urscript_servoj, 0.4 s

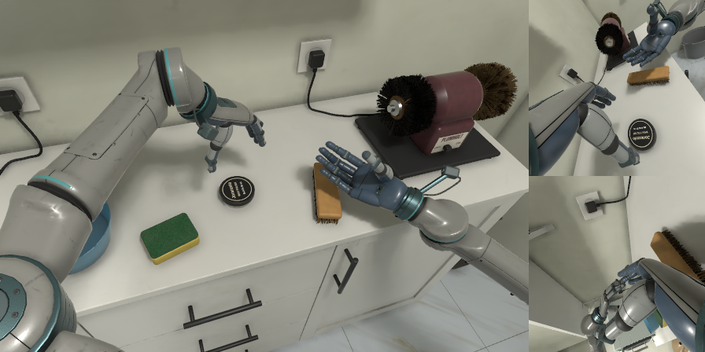R joints 24 37 137 113 120 4 -109, 545 38 167, 16 73 66, 78 32 -54, 93, tips 15 -9 122, 21 104 119, 4 105 123, -12 105 119, -28 102 98. L joints 115 59 69 85 106 73 121, 589 235 135, -3 -2 -100, -54 84 0, 93, tips 15 10 122, 21 -104 119, 4 -106 123, -13 -106 119, -28 -101 99. Torso joints 697. Camera 114 260 610, 65 -11 -75, -12 -99 5
servoj([0.4143, 0.6405, 2.3953, 1.9714, 2.0968, 0.0738, -1.9100]) # right
rq_move(0) # right
set_thumb([0.015, -0.009, 0.122]) # right
set_index([0.021, 0.104, 0.119]) # right
set_middle([0.004, 0.105, 0.123]) # right
set_ring([-0.012, 0.105, 0.119]) # right
set_little([-0.028, 0.102, 0.098]) # right
servoj([2.0029, 1.0338, 1.1977, 1.4816, 1.8463, 1.2809, 2.1040]) # left
rq_move(0) # left
set_thumb([0.015, 0.010, 0.122]) # left
set_index([0.021, -0.104, 0.119]) # left
set_middle([0.004, -0.106, 0.123]) # left
set_ring([-0.013, -0.106, 0.119]) # left
set_little([-0.028, -0.101, 0.099]) # left
set_torso([0.697])

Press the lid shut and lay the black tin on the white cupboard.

halt
